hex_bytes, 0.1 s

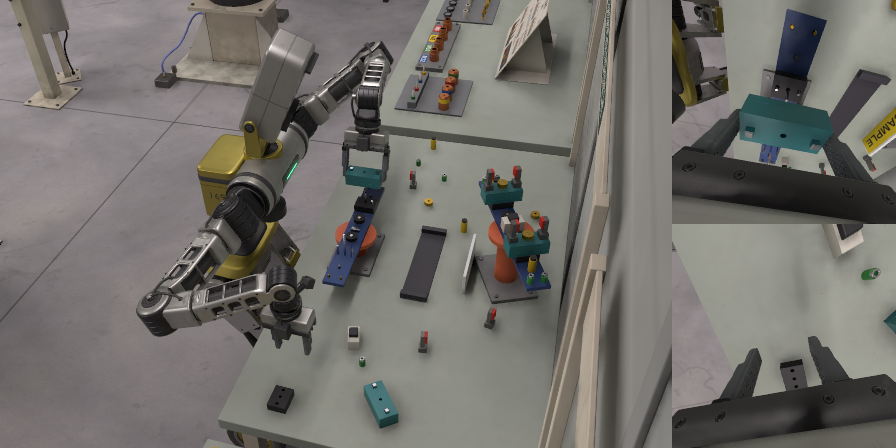R -164 1266 1081, 1 100 5, 95 0 -32, 60. L 16 1158 1580, -9 95 -29, 95 0 -30, 96. Base. Camera 2206, -3 64 76, 100 5 0

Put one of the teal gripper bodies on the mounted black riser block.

6CF7ED8617F57DE7FC74C80080080080080080038C800800800
